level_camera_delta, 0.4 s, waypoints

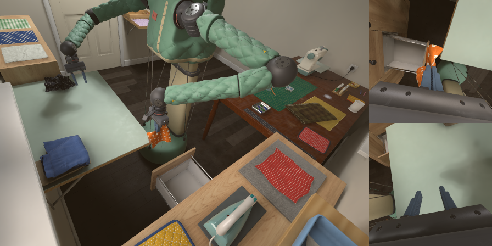R -551 739 1034, 37 80 -47, -84 7 -54, 44. L -27 712 673, 0 100 0, -62 0 78, 2. Base. Camera 1663, 11 69 72, 99 -16 0

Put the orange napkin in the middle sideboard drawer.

R500500500500500500500 L638547454496500497498 B500500500
